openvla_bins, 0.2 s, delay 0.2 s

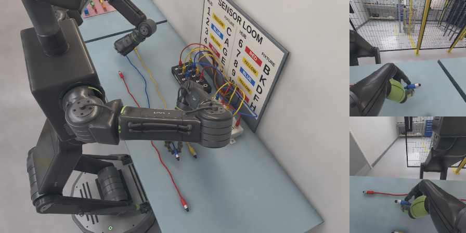R 2 122 966, 20 93 30, -97 24 -7, 2, tips 18 34 125, 16 58 126, 6 44 64, -10 41 57, -22 41 52. L -266 -338 1316, -27 5 96, 83 -48 26, 3, tips 17 -33 124, 16 -58 125, 7 -45 64, -10 -42 57, -22 -41 52. Base. Camera 896, 0 -61 -79

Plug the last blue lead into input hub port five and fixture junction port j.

134 111 114 146 152 133 0 128 128 128 128 128 128 128 128 128 128 128 128 128 128 128 141 122 106 128 135 99 0 128 128 128 128 128 128 128 128 128 128 128 128 128 128 128 128 128 128
